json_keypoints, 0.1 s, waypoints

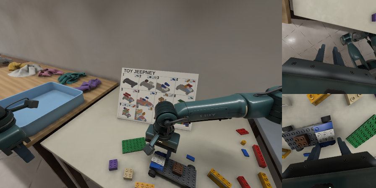R 369 -104 48, 0 -1 -100, 50 87 -1, 53. L 340 326 149, 0 0 -100, -53 -85 0, 26. Base. Camera 118 -7 488, 84 -7 -53, -8 -100 0
{"right": {"points": [368.5, -102.6, 168.0, 350.7, -135.4, 48.3, 387.2, -72.2, 47.8]}, "left": {"points": [340.1, 326.2, 268.9, 328.1, 306.4, 148.9, 352.5, 345.2, 148.8]}, "base": [0.0, 0.0, 0.000]}

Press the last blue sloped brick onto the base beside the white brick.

{"right": {"points": [369.0, -99.2, 196.6, 352.9, -132.7, 76.8, 389.0, -69.3, 76.4]}, "left": {"points": [340.0, 326.8, 269.3, 328.0, 307.0, 149.3, 352.4, 345.8, 149.2]}, "base": [-0.3, 0.0, 0.000]}
